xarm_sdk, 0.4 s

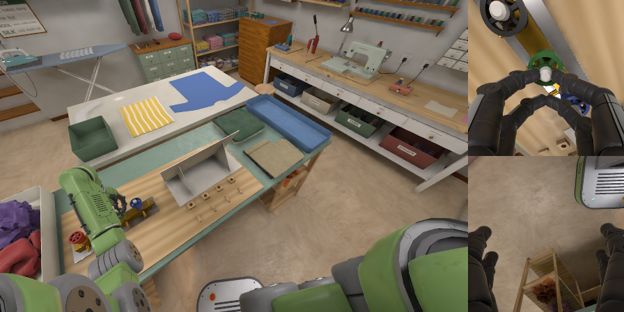R 106 -496 186, 0 0 -100, 0 100 0, 126, tips 18 -74 147, 18 74 147, -18 74 147, -18 -74 147. L 458 459 132, 0 0 -100, 100 -6 0, 10, tips 18 12 146, 18 -14 146, -18 -5 145, -18 6 145. Base. Camera 109 -7 850, 64 -7 -76, -10 -99 0
right.set_servo_cartesian([105.6, -495.7, 186.3, -180.0, -0.1, 180.0])
right.set_gripper_position(850)
right.move_thumb(18.4, -73.9, 146.7)
right.move_index(18.4, 73.7, 146.7)
right.move_middle(-18.4, 73.7, 146.7)
right.move_ring(-18.4, -73.7, 146.7)
left.set_servo_cartesian([458.0, 458.9, 131.6, -179.9, -0.2, 86.4])
left.set_gripper_position(70)
left.move_thumb(18.2, 12.4, 145.9)
left.move_index(18.4, -13.9, 145.9)
left.move_middle(-18.4, -4.9, 145.5)
left.move_ring(-18.4, 5.7, 145.2)
base.move(0.0, 0.0, 0.0)

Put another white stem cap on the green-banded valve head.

right.set_servo_cartesian([105.2, -496.1, 186.1, -180.0, -0.1, 180.0])
right.move_index(18.4, 73.6, 146.7)
right.move_middle(-18.4, 73.6, 146.7)
right.move_ring(-18.4, -73.6, 146.7)
left.set_servo_cartesian([458.0, 458.3, 128.7, -180.0, -0.3, 86.4])
left.set_gripper_position(0)
left.move_thumb(18.2, -0.3, 140.1)
left.move_index(18.4, 4.4, 138.1)
left.move_middle(-18.4, 12.1, 136.6)
left.move_ring(-18.4, -10.9, 136.5)
base.move(-0.1, -0.1, 0.0)
